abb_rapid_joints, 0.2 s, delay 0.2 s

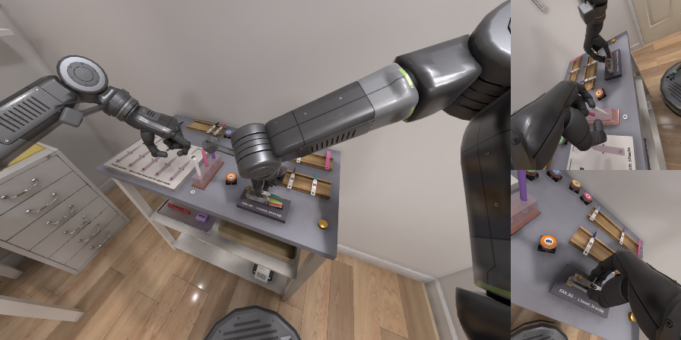R joints 132 20 -118 119 85 -80 126, 433 -74 71, -8 5 -100, 85 -51 -10, 10, tips 14 34 125, 24 58 126, 6 59 125, -10 40 62, -22 39 56. L joints 99 42 -75 80 121 -82 -54, 524 155 139, 0 -6 -100, 6 100 -6, 13, tips 17 -27 106, 18 -67 107, 7 -43 74, -9 -40 66, -21 -39 59. Torso joints 210. Base. Head -8 38. Camera 142 -11 448, 70 -11 -71, -14 -99 2
T_ROB_R: MoveAbsJ [131.6,19.5,-118.0,118.9,85.4,-79.7,125.8], vmax, fine, tool0;
T_ROB_R: g_MoveTo 9.8;
T_ROB_R: Set_thumb [14.5,34.1,124.7];
T_ROB_R: Set_index [23.7,58.4,126.2];
T_ROB_R: Set_middle [5.8,59.3,125.5];
T_ROB_R: Set_ring [-10.1,40.2,62.4];
T_ROB_R: Set_little [-21.7,39.2,56.4];
T_ROB_L: MoveAbsJ [98.6,42.4,-74.9,80.0,120.9,-82.3,-53.6], vmax, fine, tool0;
T_ROB_L: g_MoveTo 12.7;
T_ROB_L: Set_thumb [17.3,-27.4,106.2];
T_ROB_L: Set_index [17.5,-66.8,107.5];
T_ROB_L: Set_middle [6.6,-43.3,74.0];
T_ROB_L: Set_ring [-9.5,-39.9,66.1];
T_ROB_L: Set_little [-21.5,-39.5,59.1];
Set_torso [210.4];
Set_base [0.0,0.0,0.0];
Set_head [-8.0,37.9];

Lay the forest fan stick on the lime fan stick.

T_ROB_R: MoveAbsJ [131.3,15.0,-120.4,122.2,78.7,-82.3,134.7], vmax, fine, tool0;
T_ROB_R: g_MoveTo 0.0;
T_ROB_R: Set_thumb [15.7,39.0,123.5];
T_ROB_R: Set_index [23.2,55.7,125.4];
T_ROB_R: Set_middle [5.6,57.1,124.7];
T_ROB_R: Set_ring [-10.2,40.5,62.6];
T_ROB_R: Set_little [-21.3,39.2,56.8];
T_ROB_L: g_MoveTo 12.8;
T_ROB_L: Set_thumb [17.2,-27.6,106.3];
T_ROB_L: Set_index [16.8,-66.3,107.4];
T_ROB_L: Set_middle [6.6,-43.3,74.1];
T_ROB_L: Set_ring [-9.5,-39.8,66.1];
T_ROB_L: Set_little [-21.3,-39.5,59.2];
